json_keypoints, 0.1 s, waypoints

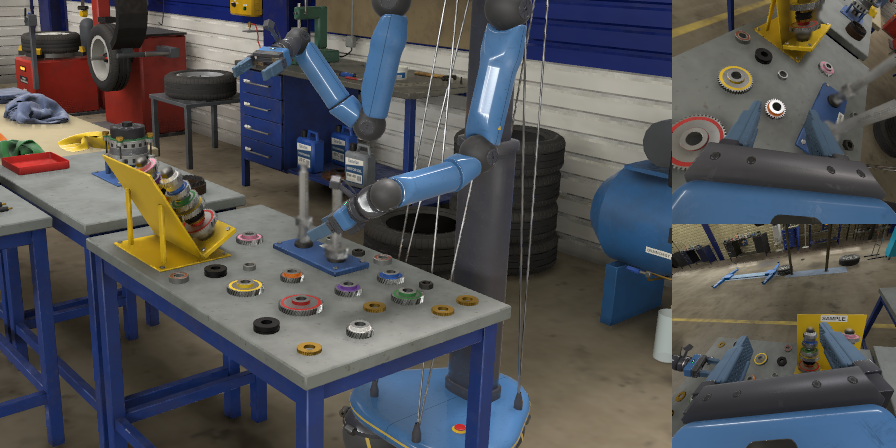R 460 -356 494, 91 28 -31, 30 -95 0, 94. L 522 47 160, 22 -82 -53, -90 -38 21, 62. Base. Camera 1770 1694 815, -59 -75 -30, -79 62 1
{"right": {"points": [350.7, -390.3, 531.2, 442.6, -301.9, 493.8, 476.5, -410.8, 493.8]}, "left": {"points": [495.4, 145.1, 224.3, 485.5, 31.5, 168.8, 559.2, 63.0, 151.7]}, "base": [0.0, 0.0, 0.000]}

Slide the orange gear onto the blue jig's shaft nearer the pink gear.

{"right": {"points": [351.4, -390.7, 531.8, 443.3, -302.3, 494.4, 477.2, -411.1, 494.4]}, "left": {"points": [500.6, 120.5, 211.1, 488.8, 9.0, 152.0, 563.8, 38.7, 137.6]}, "base": [0.6, -0.6, 0.000]}
